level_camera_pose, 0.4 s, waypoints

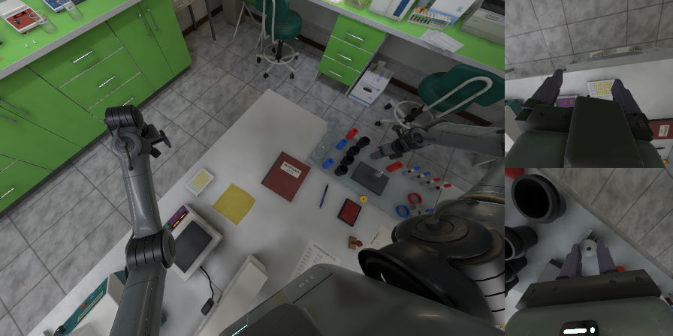R 637 777 371, -3 99 13, 99 1 15, 30. L -379 585 305, -16 98 7, 84 10 53, 94. Camera 813, 0 93 36, 100 0 0
R659694343497599513599501515030 L405646326484598507584510553094

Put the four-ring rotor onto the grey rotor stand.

R658695346500600501600500502021
